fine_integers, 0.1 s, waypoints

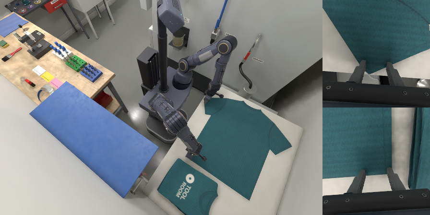R 428 -322 882, 0 0 -100, -1 -100 0, 50. L 324 155 883, 0 0 -100, -1 -100 0, 47. Base. Camera 364 -553 2055, -26 33 -91, 83 56 -3
42793,-32199,88236,31404,-118,-26,4960,32425,15540,88275,-31414,145,70,4668,0,0,0

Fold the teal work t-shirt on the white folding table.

42758,-32239,87265,31408,-2,-14,4960,32501,15504,87228,-31424,304,-1,4668,13,-3,3
